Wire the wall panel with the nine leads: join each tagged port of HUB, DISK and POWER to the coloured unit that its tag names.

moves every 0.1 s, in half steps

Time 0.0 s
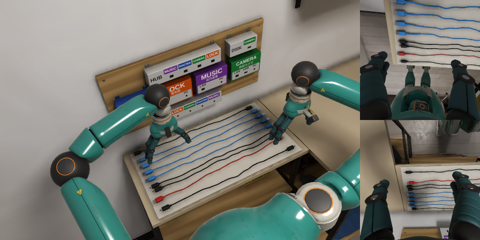C546 R578698421500600500410500457126t500425646i512574647m488574647e639665386 L474699411499600500590501543126t500575645i512426647m488426647e419652362

hold
R500494500 L500494500
R500482500e500500509 L500482500e498502505
R502466499e499490512 L502464499e499494507
R500452500503500501500e498476510 L500452500503500501500e503480505
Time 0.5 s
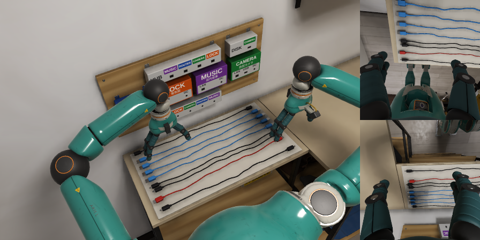C546 R579693421499600500410499457126t500425646i512574647m488574647e638664388 L474693411499600500590500543126t500575645i512426647m488426647e419651363

R501444497e496468509 L499444498e505472502
R499448498e498464505 L499448498e506468499
R500454500e498458501 L502454499e507464496
R500458500e501456497 L502458499e507464496
R502458499502500499500e502454495 L500458500e508462494
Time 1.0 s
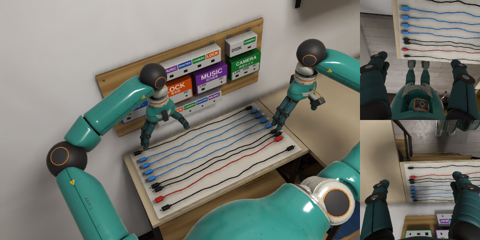C546 R579679421499600501410499457126t500425646i512574647m488574647e638654389 L474680411499600501590500543126t500575645i512426647m488426647e420642362

R502458499e503452492 L500458500e507462492
R500460500e502450490 L500460500e509464491
R500464500e500452491 L500466500e510468493
R501472502e501454493 L498474501e510474493
R499484503497500499500e504452489 Le509480491
